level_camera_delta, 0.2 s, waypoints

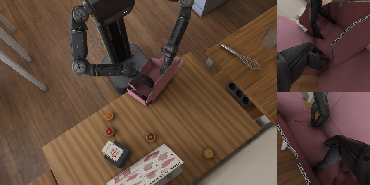R -60 1322 597, 10 99 -3, 96 -11 -25, 77, tips 10 -4 105, 18 85 105, 3 86 105, -10 86 102, -23 85 87. L 65 1326 659, 8 99 -12, 50 6 86, 0, tips 14 -34 103, 18 -44 105, 6 -42 104, -10 -41 100, -23 -44 91. Base. Camera 2122, -8 93 37, 100 9 0

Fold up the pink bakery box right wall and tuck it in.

R495502520501508500503t503497499i500500500m500500500r500499500l500501500 L502505500501500499500t504467479i498522488m498510494r500501500l499500500 B500500500
